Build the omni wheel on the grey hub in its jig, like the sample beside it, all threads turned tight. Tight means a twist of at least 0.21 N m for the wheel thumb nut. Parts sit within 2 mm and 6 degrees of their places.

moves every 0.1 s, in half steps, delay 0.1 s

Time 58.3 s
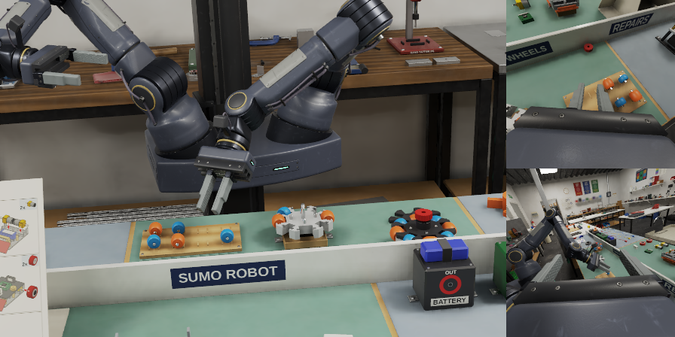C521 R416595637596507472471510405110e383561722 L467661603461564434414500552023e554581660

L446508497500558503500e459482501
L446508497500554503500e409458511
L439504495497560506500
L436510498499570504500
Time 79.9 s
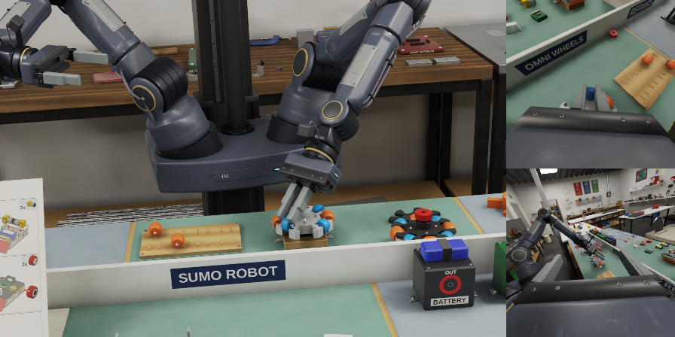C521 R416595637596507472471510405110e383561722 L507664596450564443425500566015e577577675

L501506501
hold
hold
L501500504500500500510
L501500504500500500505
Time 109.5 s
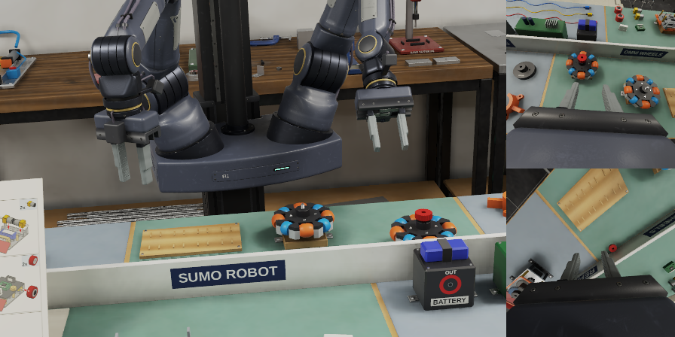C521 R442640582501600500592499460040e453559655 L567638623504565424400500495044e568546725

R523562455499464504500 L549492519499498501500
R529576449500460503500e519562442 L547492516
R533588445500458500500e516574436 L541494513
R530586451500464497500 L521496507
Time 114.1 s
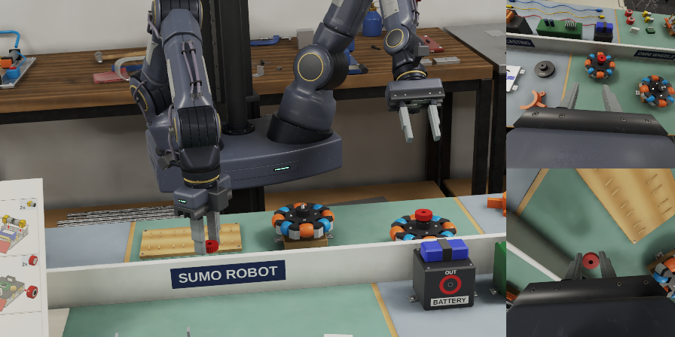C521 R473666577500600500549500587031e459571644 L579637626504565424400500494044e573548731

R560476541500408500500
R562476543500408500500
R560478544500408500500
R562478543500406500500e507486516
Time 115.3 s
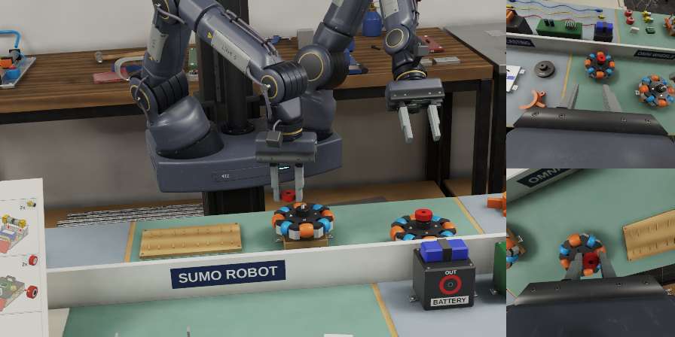C521 R511655602500600500400500509031e460563652 L579637626504565424400500494044e573548731

R531510523499458499500
R515514513499480499500
R503510506
R499506501
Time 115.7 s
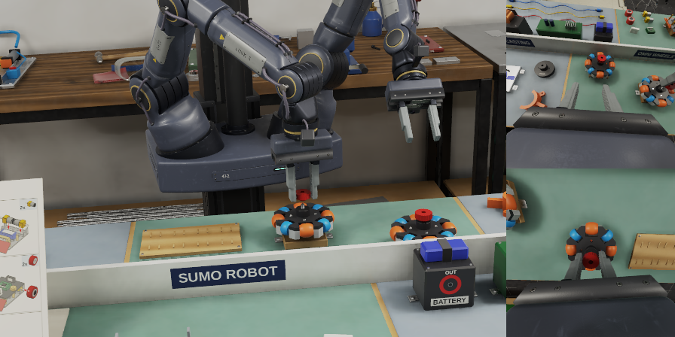C521 R517658606500600500402500482031e463565652 L579637626504565424400500494044e573548731

hold
R499500501500500500500
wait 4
R496502501
R494504500
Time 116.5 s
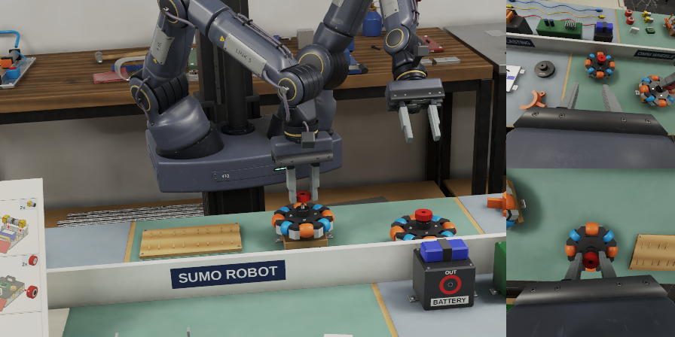C521 R517658606500600500402500482031e463565652 L579637626504565424400500494044e573548731

R494506500
R497506500
R499506501
R499506501
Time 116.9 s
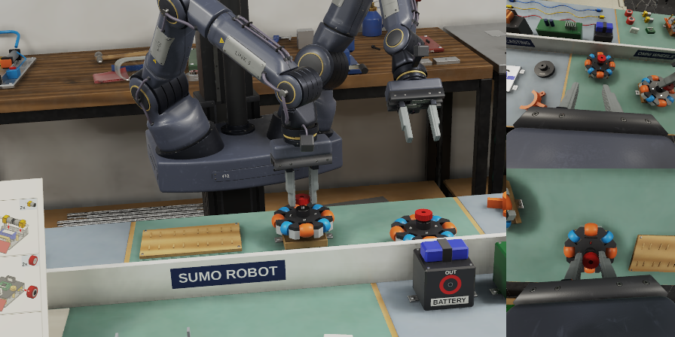C521 R516660606500600500402500482031e463565651 L579637626504565424400500494044e573548731

R497504503
hold
hold
hold
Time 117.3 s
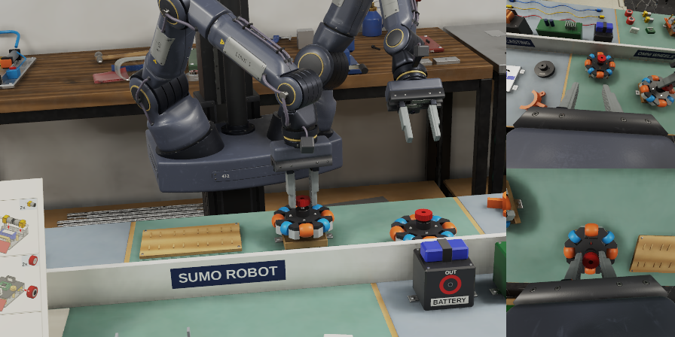C521 R516661606500600500402500482031e463566651 L579637626504565424400500494044e573548731

hold
R496500501500526500500
R494500503500558500500
R494500503500592500500
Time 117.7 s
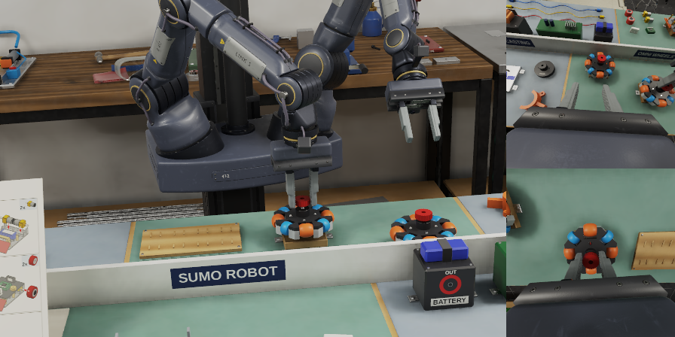C521 R516661606500600500400500494031e463565651 L579637626504565424400500494044e573548731

R493500504500612500500
R493500504501624499500
R494500506501624499500e532494527
R496500507500624500500
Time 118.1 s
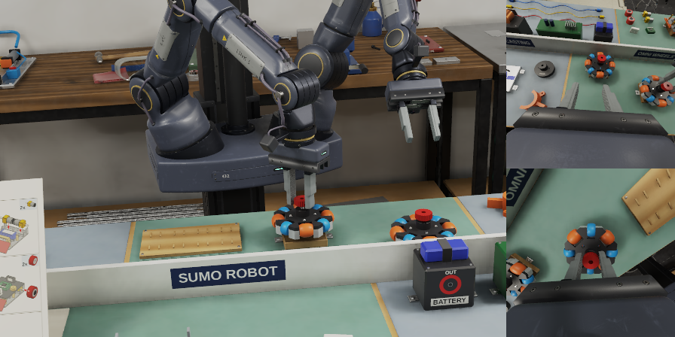C521 R515661606501600500433500574031e469563657 L579637626504565424400500494044e573548731

R496500507501628501500
R497500508500626500500
R499500507500624500500
R499500507500624500500e539504529
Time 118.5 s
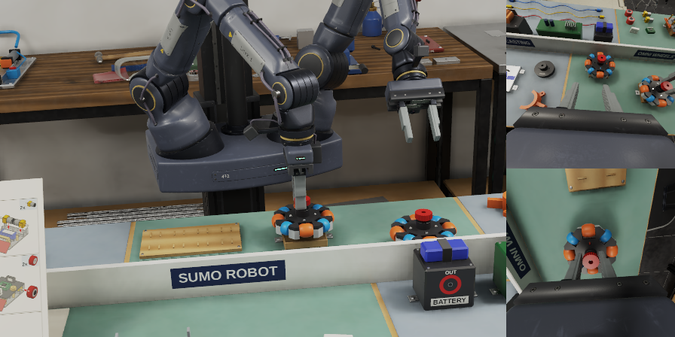C521 R515661607500600500516500599031e475562663 L579637626504565424400500494044e573548731

R500500506500624500500
R501500507500624500500
R503500506500628500500
R503500503500628500500e544516527
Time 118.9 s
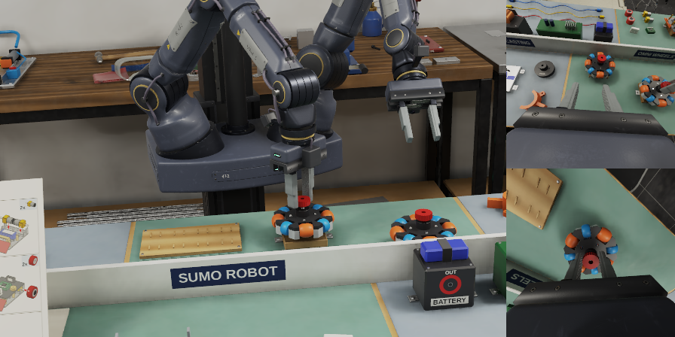C521 R515661608500600500587500549031e483564669 L579637626504565424400500494044e573548731

R503500503500626500500
R504500501500626500500
R503500500500624500500
R501500499500626500500e539526520
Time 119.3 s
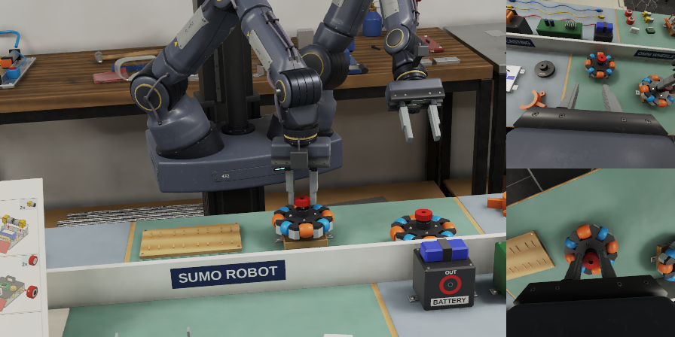C521 R517661608500600500593500464031e491567674 L579637626504565424400500494044e573548731

R501500499500626500500
R500500497500626500500
R499500496500628500500
R499500496500624500500e534532514
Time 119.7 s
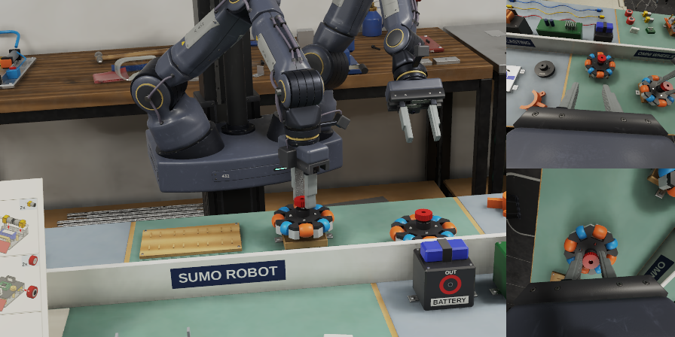C521 R517661607500600500530500405031e498572677 L579637626504565424400500494044e573548731

R497500497500622500510
R497500497499602501508
R496500499500580500500
R496500501500544500500
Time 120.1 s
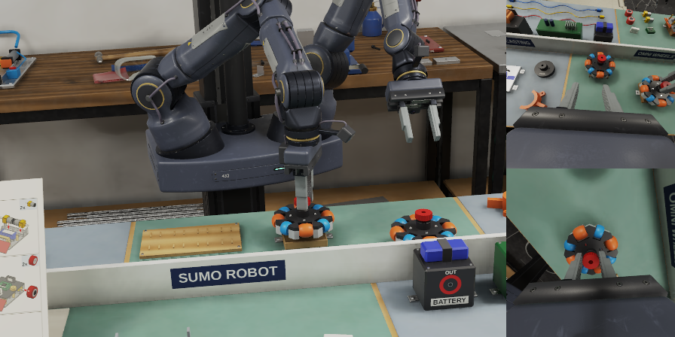C521 R517661606500600500458500409035e503577680 L579637626504565424400500494044e573548731

R496500501
hold
hold
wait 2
R494498503500472500500
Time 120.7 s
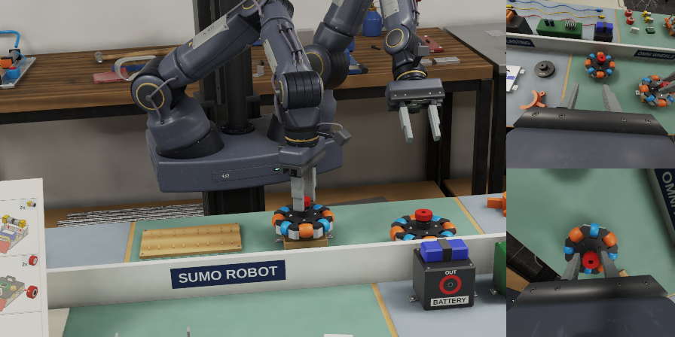C521 R517661606500600500452500412039e503578680 L579637626504565424400500494044e573548731

R491498506500442500500e490488499
R491498506500410500500e483482494
R494498503500388500500e476478487
R496498501500378500500
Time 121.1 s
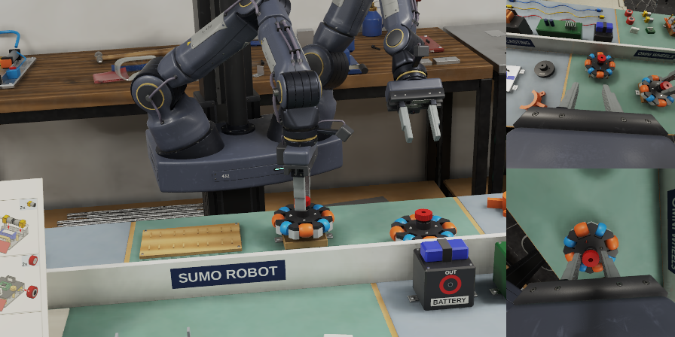C521 R516661607500600500487500401039e501575679 L579637626504565424400500494044e573548731

R497498500500376500500
R499498501500374500500
R499498501501374499500e468480479
R497498503501374499500
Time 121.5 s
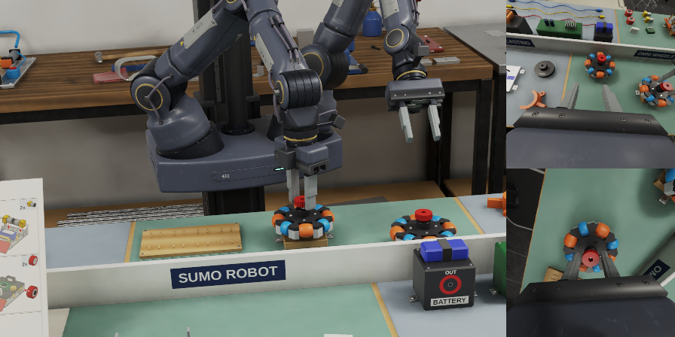C521 R516661607500600500575500434039e493569674 L579637626504565424400500494044e573548731

R496500501500374500500
R499498501500372500500
R499498501500376500500e469488477
R499498501500376500500
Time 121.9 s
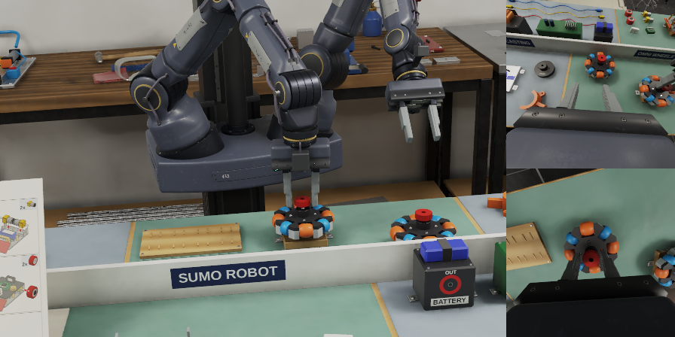C521 R516661607500600500598500518039e486565669 L579637626504565424400500494044e573548731

R497500503500374500500
R497498500501376499500
R496498501500374500500e466494474
R497498500499374499500
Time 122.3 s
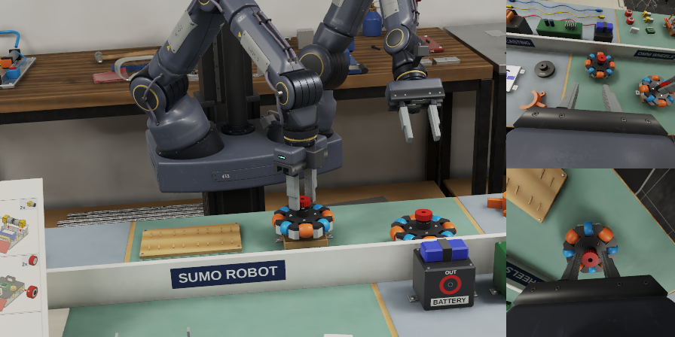C521 R516661607500600500558500582039e480564665 L579637626504565424400500494044e573548731

R500500503500372500500
R499498501500376500500e471500473
R499498501500376500500
R497498503500374500500
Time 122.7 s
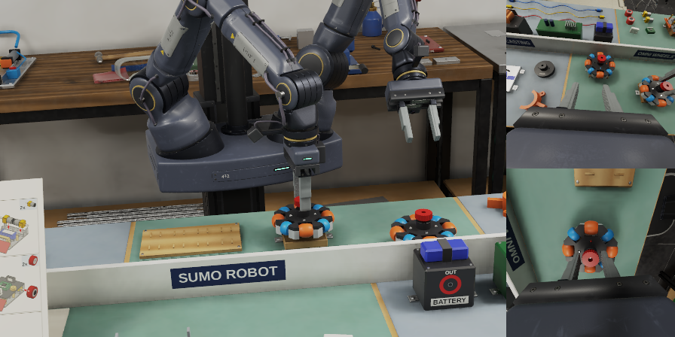C521 R516661607500600500472500596039e473563660 L579637626504565424400500494044e573548731

R497500503500374500500
R497498500500376500500e472508477
R497498500500376500497
R499498501501398499500
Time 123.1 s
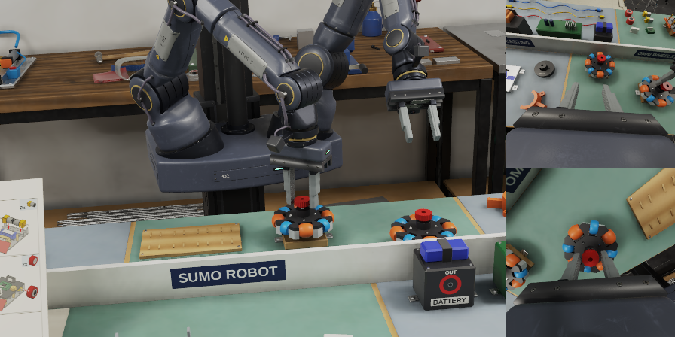C521 R516661607500600500404500529039e465565654 L579637626504565424400500494044e573548731

R497498503501420499500
R499500501500456500500
hold
R500498503499498499497
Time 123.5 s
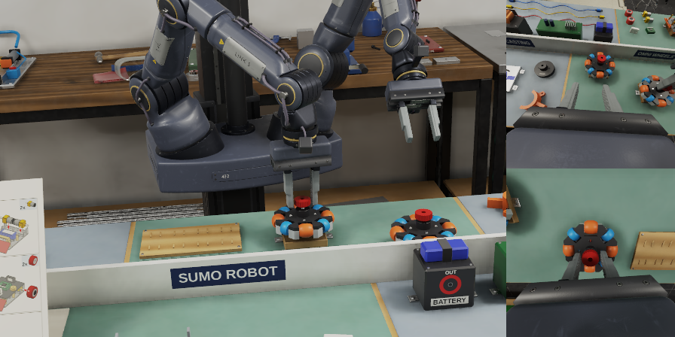C521 R516661607500600500402500482036e463566651 L579637626504565424400500494044e573548731

hold
R497498503500500500497
hold
R499500501500500500497
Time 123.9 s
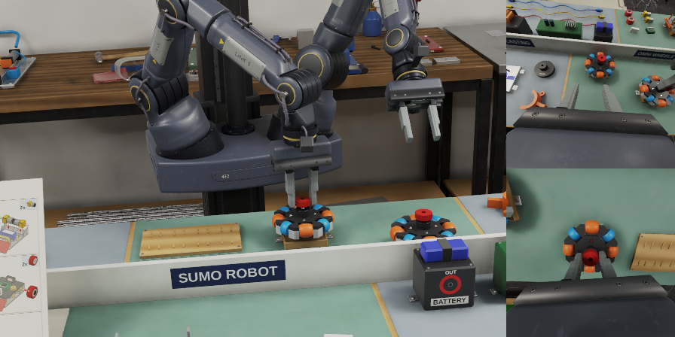C521 R516661607500600500402500481031e462565651 L579637626504565424400500494044e573548731

hold
hold
R499500501500528500500
R499500501500558500500
R499500501500590500500e525492520
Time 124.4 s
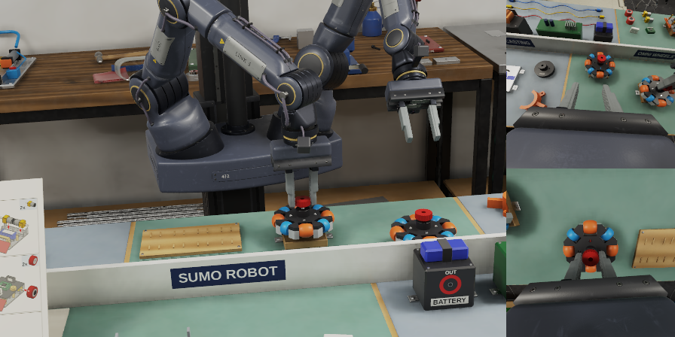C521 R516661607500600500400500501031e464565652 L579637626504565424400500494044e573548731

R497500500500612500500
R496500501500624500500
R496500501500626500500
R496500501500626500500
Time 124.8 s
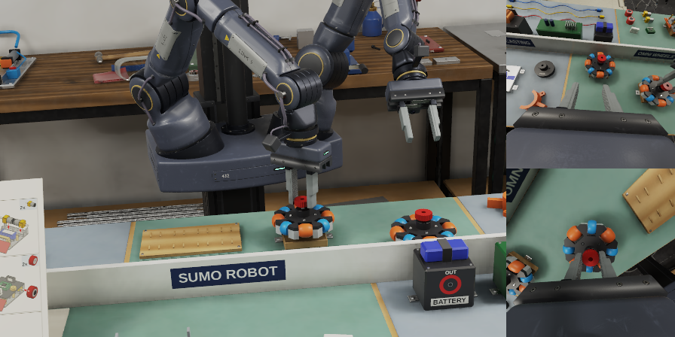C521 R516661607500600500432500574031e469563657 L579637626504565424400500494044e573548731

R497500503500628500500e539500529
R497500503500624500500
R497500503501624501500
R497500503501626501500
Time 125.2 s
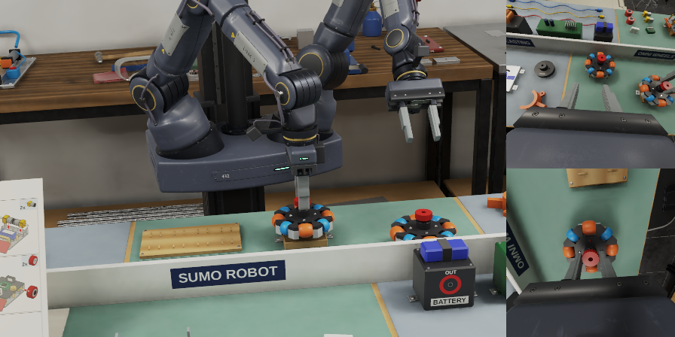C521 R516661607500600500516500599031e476563663 L579637626504565424400500494044e573548731

R497500503500624500500
R497500503500628500500e541510527
R497500503500628500500
R497500503501626501500
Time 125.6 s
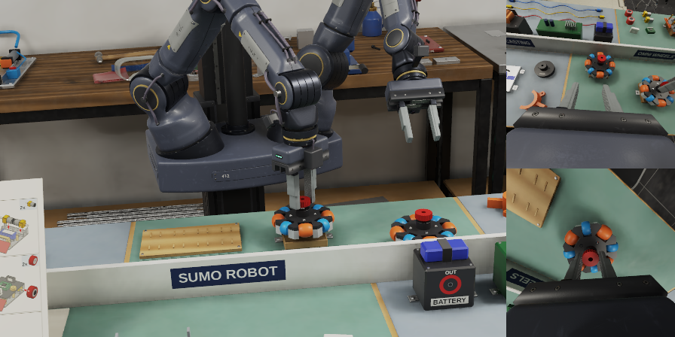C521 R516661607500600500587500550031e484565668 L579637626504565424400500494044e573548731

R497500503501626501500
R497500503500626500500e538520524
R497500503500626500500
R497500503500624500500
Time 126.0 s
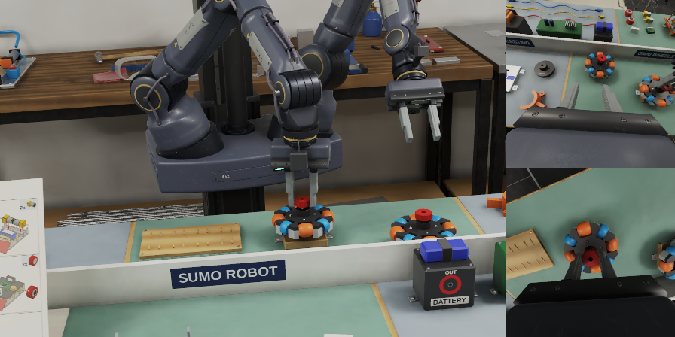C521 R516661607500600500593500463031e491568673 L579637626504565424400500494044e573548731

R496500501500624500500
R497500503500626500500e538526522
R497500503500626500500
R497500503500628500500
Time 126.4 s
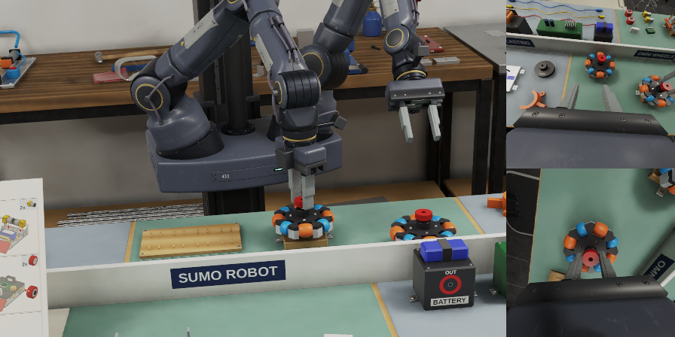C521 R516661607500600500531500405031e498572678 L579637626504565424400500494044e573548731

R497500503500624500508
R497500503501604501500e528530512
R499500501501578501500
R499500501500544500500
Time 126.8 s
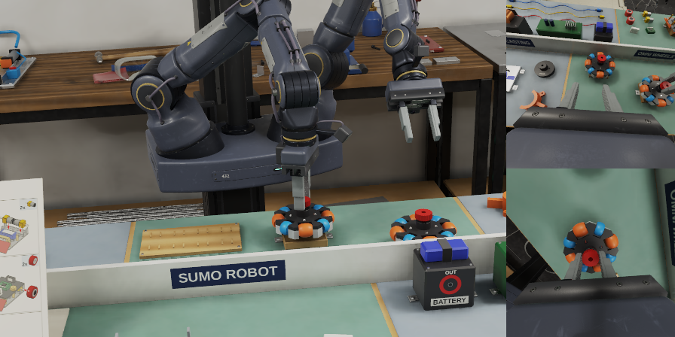C521 R516661607500600500463500407031e502576680 L579637626504565424400500494044e573548731

R497500503500516500500
hold
R497498500
hold
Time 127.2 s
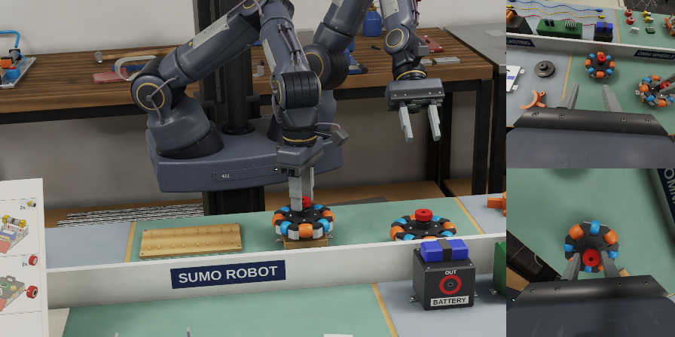C521 R516661607500600500451500413039e503578681 L579637626504565424400500494044e573548731

hold
hold
R497498503500472500500
R499498501500442500500
R497498500499410499500
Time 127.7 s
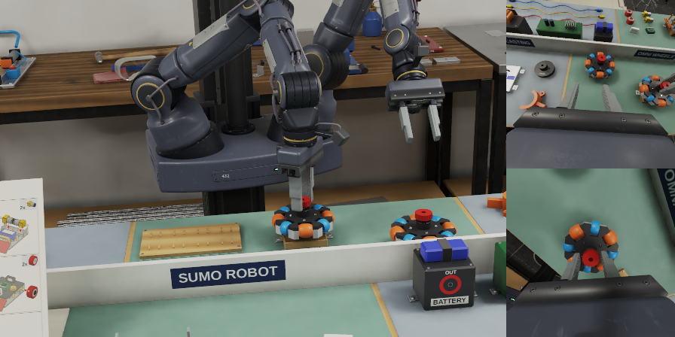C521 R516661607500600500463500407039e502576680 L579637626504565424400500494044e573548731

R497500500499388499500e476478484
R496498501500378500500
R497498503500376500500
R499498501500374500500
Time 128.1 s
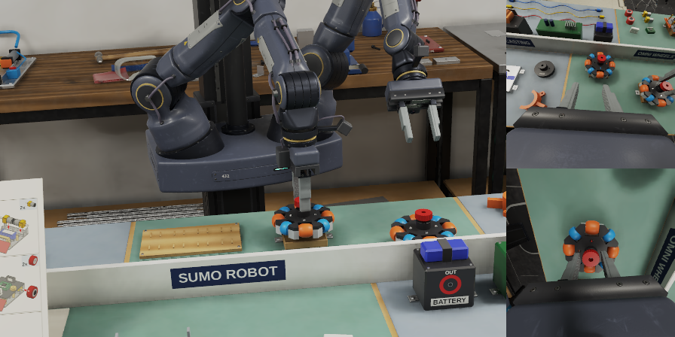C521 R516661607500600500540500408039e496571676 L579637626504565424400500494044e573548731

R499500501500374500500e470482479
R499498501500374500500
R497498503500376500500
R497498500500376500500
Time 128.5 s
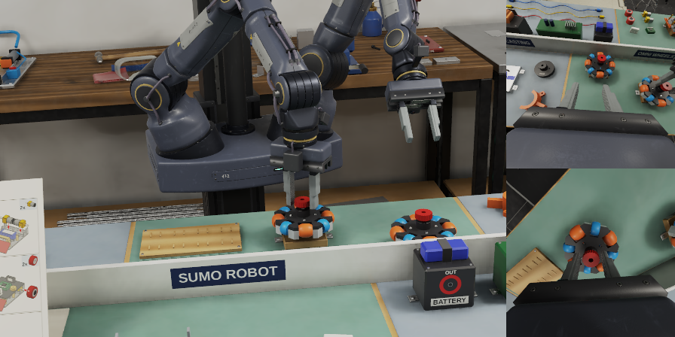C521 R516661607500600500596500474039e489567672 L579637626504565424400500494044e573548731

R497498500500376500500e469488474
R499498501500376500500
R500498503500374500500
R497498503500376500500
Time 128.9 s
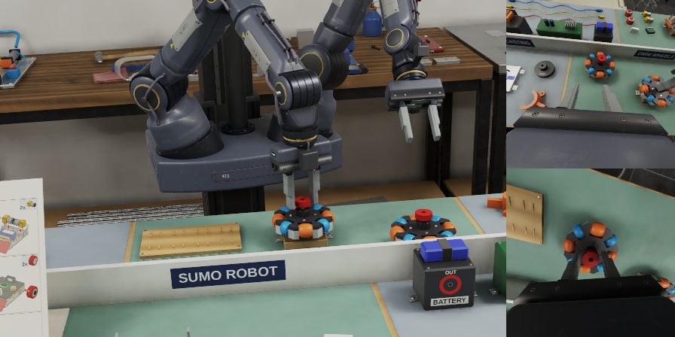C521 R516661607500600500581500558039e482564667 L579637626504565424400500494044e573548731

R496498501500374500500e468496473
R497498500500376500500
R499500501500374500500
R499498501500372500500
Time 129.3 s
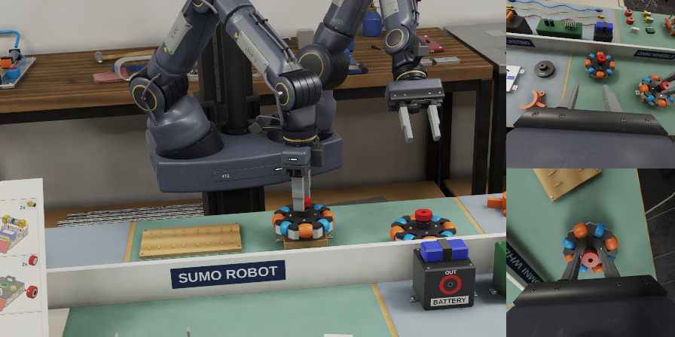C521 R516661607500600500505500600039e475563661 L579637626504565424400500494044e573548731

R497498503500376500500e470502476
R499498501500378500500
R499500501500374500500
R497498500500376500500
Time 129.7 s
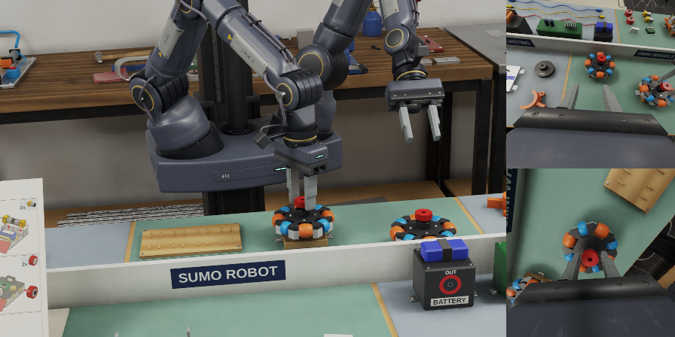C521 R516661607500600500426500567039e468564656 L579637626504565424400500494044e573548731

R496498501500378500497e473508476
R497498503501398499500
R500500503501422499500
R499500501500456500497
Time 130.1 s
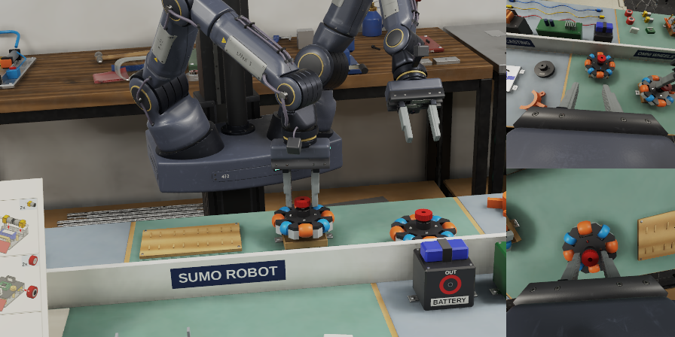C521 R516661607500600501400500494036e463565652 L579637626504565424400500494044e573548731

hold
R499498501499498499497
R499498501
R499498501500502500497
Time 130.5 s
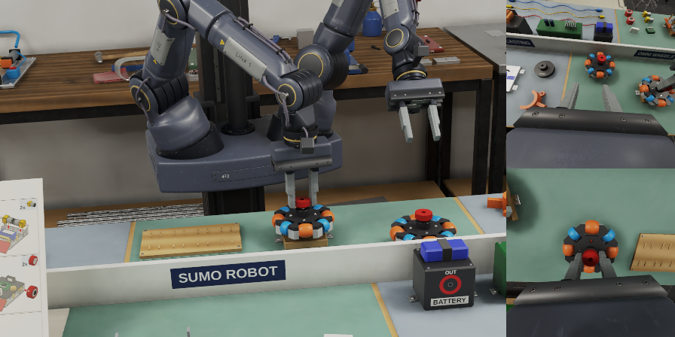C521 R516661607500600500402500481031e463565651 L579637626504565424400500494044e573548731

hold
R499498501500500500497
hold
hold
R499498501500528500500
